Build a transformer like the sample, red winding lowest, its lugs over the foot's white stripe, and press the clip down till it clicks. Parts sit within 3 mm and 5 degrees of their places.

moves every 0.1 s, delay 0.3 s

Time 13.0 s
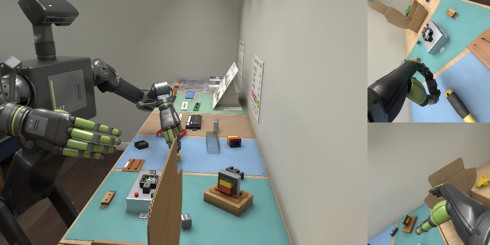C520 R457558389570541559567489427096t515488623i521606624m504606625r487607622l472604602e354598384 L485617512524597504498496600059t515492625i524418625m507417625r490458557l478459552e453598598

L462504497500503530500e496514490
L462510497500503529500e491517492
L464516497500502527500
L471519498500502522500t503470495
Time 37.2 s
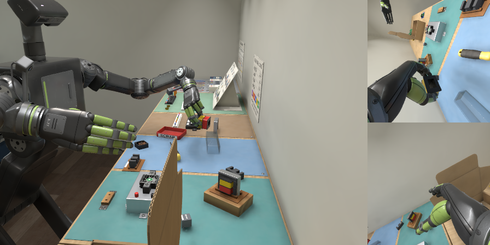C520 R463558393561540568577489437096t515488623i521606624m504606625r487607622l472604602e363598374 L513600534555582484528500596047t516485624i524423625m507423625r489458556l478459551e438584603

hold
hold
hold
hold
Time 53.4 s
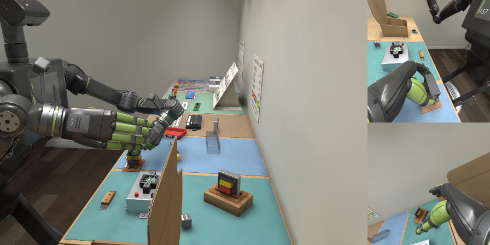C520 R470558398551541576585489449096t515488623i521606624m504606625r487607622l472604602e372598365 L451620510430571505507499600059t516492624i523418625m506418625r489457556l478458551e431595579

hold
Lt501470495
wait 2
L499498501
L499495501
L500495501499500500500
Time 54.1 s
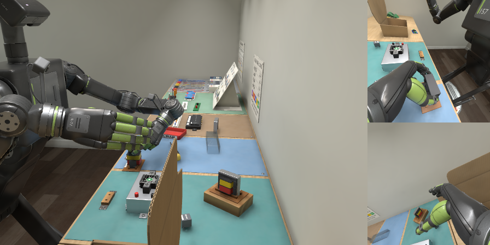C520 R470558398551540576585489449096t515488623i521606624m504606625r487607622l472604602e372598365 L450620510430571506507499600059t515492624i523418625m506418625r489457556l478458551e431595579

L500496500498501500500t501470495
L499499500498502500500
L499501500
L500502501
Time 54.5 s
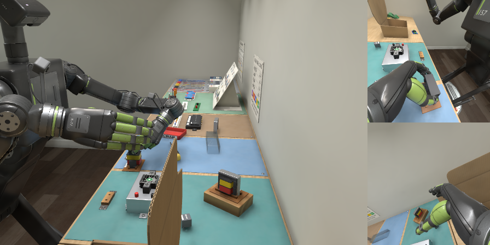C520 R470558398551541576585489449096t515488623i521606624m504606625r487607622l472604602e372598365 L451619510430571505507500600059t515492624i523418625m506418625r489457556l478458551e431595579

L500503501
L499504501
L499504501
L499504501
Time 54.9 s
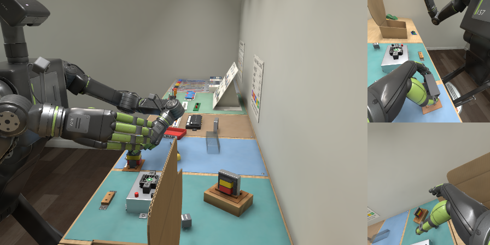C520 R470558398551541576585489449096t515488623i521606624m504606625r487607622l472604602e372598365 L451620510430571505508501600059t514492624i523418625m506417625r489457556l478458551e431595578

L499504501
L499504501
L499504501
L499504501
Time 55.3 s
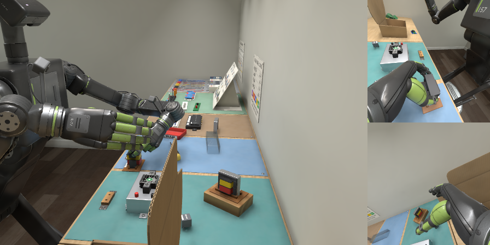C520 R470558398551541576585489449096t515488623i521606624m504606625r487607622l472604602e372598365 L451623510430571505508501600059t514492624i523418625m506417625r489457556l478458551e431596578

L499504501
L499503501
L499502501
L500501501
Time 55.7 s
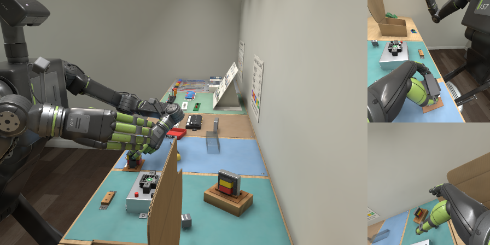C520 R470558398551541576585489449096t515488623i521606624m504606625r487607622l472604602e372598365 L451625510430571505508501600059t514492624i523418625m506417625r489457556l478458551e430597578

hold
hold
L499500501t500472496i500514499m500514497
Lt500486499i500507500m500507499
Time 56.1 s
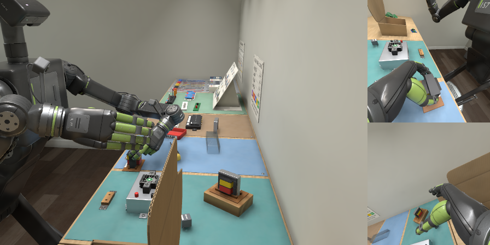C520 R470558398551540576585489449096t515488623i521606624m504606625r487607622l472604602e372598365 L451626510430571505508501600059t515492624i523418625m506418625r489457556l478458551e430597577

L499499501t500501500i499500500m499500500
Lt500502500i499498500m500498500
Lt500504500i500496500m500496500
Lt500510500i500489500m500488500r500501502l501501502
L499497501t500512500i500487500m500486500r500501504l500501503
L502490500t500507500i500491500m500491500l501503504
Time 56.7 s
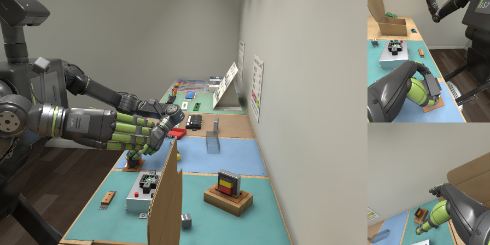C520 R470558398551540576585489449096t515488623i521606624m504606625r487607622l472604602e372598365 L451626510430571505508501600064t515494624i523416625m506416625r489457556l478458551e430597577

L507482502500499500500r500501506l501501505
L515478509500493500500t500499500
L523477519501485500500t500499500r500501505l500500503
L527482530502478500500r500500502l500500502
